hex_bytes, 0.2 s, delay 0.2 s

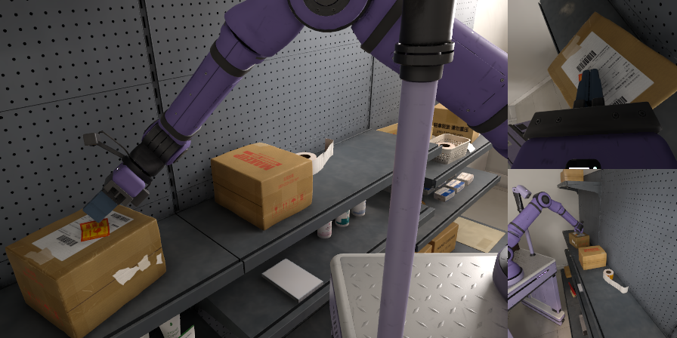R -323 346 615, -72 55 -42, -35 23 91, 0. Camera 517, -3 41 91, 100 6 0

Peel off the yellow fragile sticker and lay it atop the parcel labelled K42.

7EB7E48197447F371BF85
